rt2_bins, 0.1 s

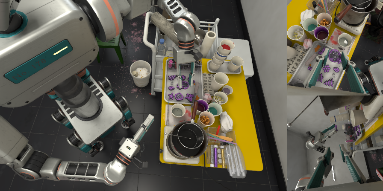R 445 192 151, -26 96 5, -1 5 -100, 30. L 422 440 168, 43 -23 -87, -49 -87 -1, 39. Camera 603 50 871, -34 25 -91, 65 76 -3

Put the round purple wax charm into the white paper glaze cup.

0 128 128 128 128 128 128 201 128 116 129 129 128 114 194
